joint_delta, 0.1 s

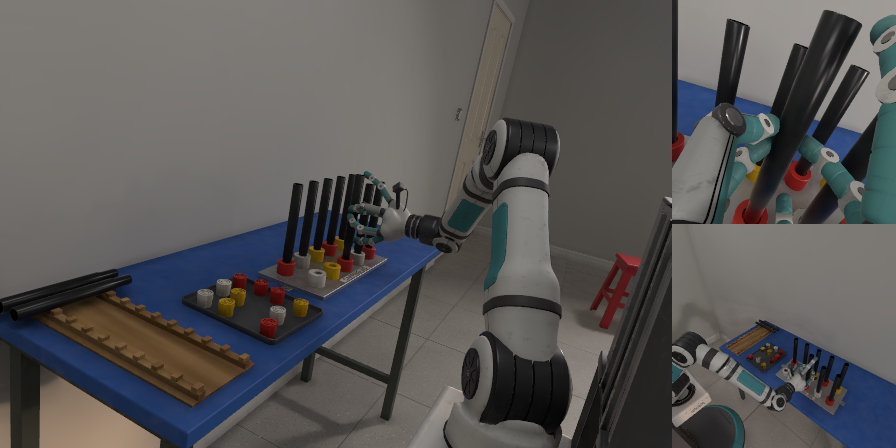R joints 64 30 101 106 68 -9, 551 -488 175, 100 -1 -5, -3 -82 -57, 66, tips 0 -19 145, 97 -32 140, 12 16 147, -50 68 147, -17 -7 146. Torso joints 424. Base. Camera 46 652 475, 42 -87 -26, -87 -47 17

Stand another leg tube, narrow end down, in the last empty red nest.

R501507500503503492486t500505497i500500500m491487492r500500500l506504497 B500500500
